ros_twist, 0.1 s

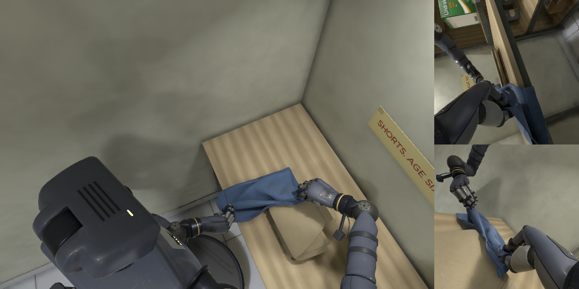R 515 -218 884, 0 44 -90, -1 90 44, 0, tips 14 39 124, 21 50 126, 4 51 125, -12 47 121, -28 49 109. L 325 -30 844, 88 13 -45, -16 99 -3, 0, tips 16 -40 125, 21 -52 126, 2 -46 125, -12 -47 122, -27 -49 110. Base. Camera 137 -238 1916, 32 34 -89, 60 -79 -9

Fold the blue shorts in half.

right_twist: {linear: {x: 0.004, y: -0.010, z: -0.019}, angular: {x: 0.01, y: 0.00, z: 0.04}}
right_gripper: {position: 0.000}
right_thumb: {thumb_x: 0.000, thumb_y: 0.000, thumb_z: 0.000}
right_index: {index_x: 0.000, index_y: 0.000, index_z: 0.000}
right_middle: {middle_x: 0.000, middle_y: 0.000, middle_z: 0.000}
right_ring: {ring_x: 0.000, ring_y: 0.000, ring_z: 0.000}
right_little: {little_x: 0.000, little_y: 0.000, little_z: 0.000}
left_twist: {linear: {x: -0.004, y: -0.005, z: -0.016}, angular: {x: 0.24, y: 0.08, z: -0.09}}
left_gripper: {position: 0.000}
left_thumb: {thumb_x: 0.000, thumb_y: 0.000, thumb_z: 0.000}
left_index: {index_x: 0.000, index_y: 0.000, index_z: 0.000}
left_middle: {middle_x: 0.000, middle_y: 0.000, middle_z: 0.000}
left_ring: {ring_x: 0.000, ring_y: 0.000, ring_z: 0.000}
left_little: {little_x: 0.000, little_y: 0.000, little_z: 0.000}
cmd_vel: {linear: {x: 0.000, y: 0.000}, angular: {z: 0.00}}
